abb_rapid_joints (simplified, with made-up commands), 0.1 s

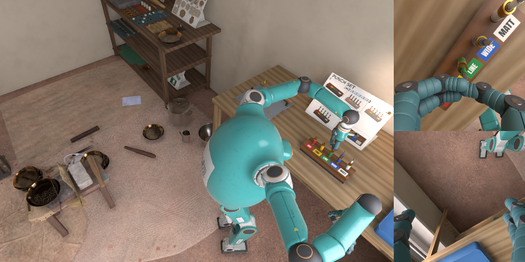R joints 121 120 -97 131 -71 93 124, 276 -402 238, 0 0 -100, 0 100 0, 126, tips 0 -75 146, 12 74 147, -12 74 147. L joints 93 44 -70 92 -92 93 -47, 492 92 142, 3 4 -100, -41 -91 -5, 0, tips 0 8 128, 12 1 120, -12 -4 130. Torso joints 471. Base. Camera -325 -768 1306, 5 66 -75, 100 -8 0
T_ROB_R: MoveAbsJ [120.5,120.1,-97.3,131.4,-70.8,92.7,124.5], v10, fine, tool0;
T_ROB_R: g_MoveTo 126.1;
T_ROB_R: Set_thumb [0.0,-74.9,145.6];
T_ROB_R: Set_index [11.5,73.6,146.7];
T_ROB_R: Set_middle [-11.5,73.6,146.7];
T_ROB_L: MoveAbsJ [93.3,44.5,-69.6,92.4,-91.8,92.9,-47.1], v10, fine, tool0;
T_ROB_L: g_MoveTo 0.0;
T_ROB_L: Set_thumb [0.0,7.8,128.3];
T_ROB_L: Set_index [11.5,1.2,119.6];
T_ROB_L: Set_middle [-11.5,-3.9,129.8];
Set_torso [471.4];
Set_base [0.0,0.0,0.0];

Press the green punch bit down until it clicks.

T_ROB_R: MoveAbsJ [120.9,120.5,-96.8,131.5,-70.6,93.1,124.4], v20, fine, tool0;
T_ROB_L: MoveAbsJ [94.5,44.6,-69.3,92.5,-90.5,94.3,-46.9], v50, fine, tool0;
T_ROB_L: Set_thumb [0.0,6.2,127.8];
T_ROB_L: Set_index [11.5,-2.6,129.3];
T_ROB_L: Set_middle [-11.5,-3.3,129.4];
Set_torso [470.3];
Set_base [0.0,-0.1,0.0];
